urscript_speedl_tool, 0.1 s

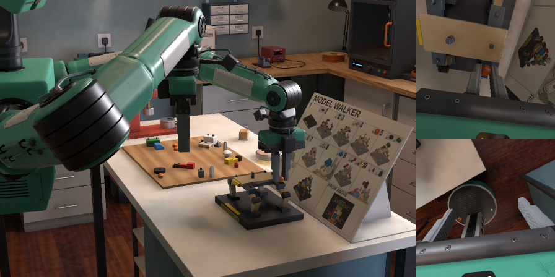R -51 315 1084, 0 100 0, 7 0 -100, 110. L 180 520 1420, 0 100 -1, 93 1 38, 16. Base. Camera 1425, 0 28 96, 100 1 0

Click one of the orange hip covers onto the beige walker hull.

speedl(in_tool([0.000, 0.000, 0.000, 0.00, 0.00, 0.00]), a=5) # right
rq_move(0) # right
speedl(in_tool([-0.002, 0.000, 0.019, 0.00, 0.00, 0.00]), a=5) # left
rq_move(255) # left
set_base([0.000, 0.000, 0.00])
